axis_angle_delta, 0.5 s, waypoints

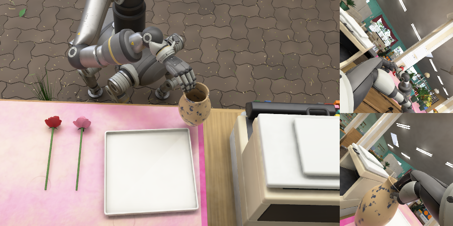R 691 -313 496, 60 -5 -80, 79 -6 61, 1, tips 14 33 104, 19 48 105, 4 45 105, -10 51 102, -22 54 92. L 477 32 594, -42 -89 17, -91 42 -3, 81, tips 13 10 103, 18 -89 104, 3 -89 105, -11 -90 102, -24 -88 86. Camera 1133 -938 1554, -33 41 -85, 70 71 6

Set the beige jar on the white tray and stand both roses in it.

right position: 3.6 -18.2 -0.9; rotation: 0.00 0.00 -1.00 11.3; gripper: 0.0; thumb: 0.1 3.1 -1.8; index: -0.2 -1.8 -0.9; middle: 0.0 -1.0 -0.6; ring: 0.0 -0.7 -0.3; little: 0.1 -0.1 0.0
left position: 0.0 0.0 0.0
